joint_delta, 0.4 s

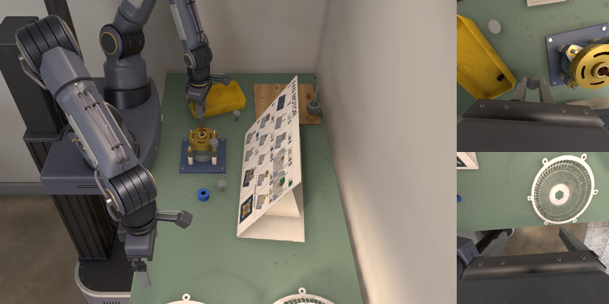R joints 21 1 -37 101 -11 62 -54, 231 -541 256, 0 0 -100, 0 -100 0, 110. L joints -32 36 -13 132 -29 23 33, 306 103 93, 0 0 -100, -28 -96 0, 24. Torso joints 580. Base. Camera 402 -1026 1086, 0 69 -73, 100 0 0

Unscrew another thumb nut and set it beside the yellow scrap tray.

L573562522500335440265476 B500500500
